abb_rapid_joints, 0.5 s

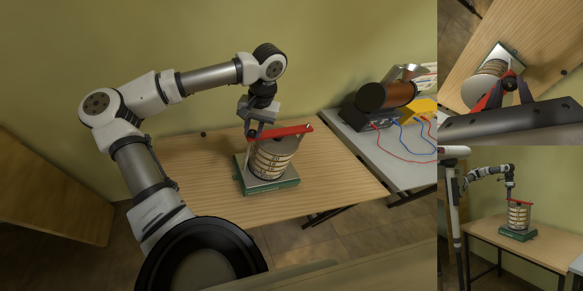R joints -32 103 73 118 71 98 -55, 587 -202 299, 0 -1 -100, 58 81 -1, 29. Torso joints 688. Base. Camera 246 -16 675, 63 -13 -77, -20 -98 0
MoveAbsJ [-31.6,102.6,72.8,118.3,70.6,98.3,-54.5], vmax, fine, tool0;
g_MoveTo 28.6;
Set_torso [687.9];
Set_base [0.0,0.0,0.0];

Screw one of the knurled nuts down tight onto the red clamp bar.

MoveAbsJ [-31.8,102.4,72.7,118.7,71.0,98.3,10.9], vmax, fine, tool0;
g_MoveTo 0.0;
Set_base [-0.1,-0.1,0.0];
